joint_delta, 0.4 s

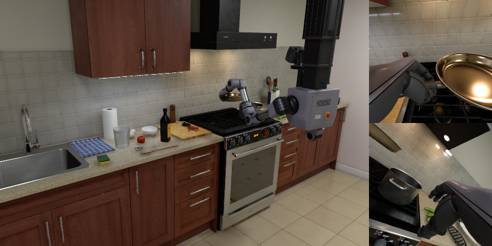R joints 20 11 133 7 -83 7, 548 -299 1104, 54 0 -84, 84 0 54, 78, tips 15 0 125, 25 93 125, 5 93 125, -15 94 122, -38 93 108. L joints 57 -4 92 0 -99 42, 688 215 1184, 31 -45 -84, -87 -50 -5, 1, tips 15 -38 123, 22 -62 126, 5 -46 122, -11 -51 122, -29 -52 110. Torso joints 510. Base. Camera -1327 1572 1660, 87 -42 -28, -43 -90 0

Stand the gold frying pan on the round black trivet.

R502508496505503504501t500500499m500500500r500499500l500500500 L499501502508507508499t504472486i498525490m500502499r499500500l500499500 B518475467
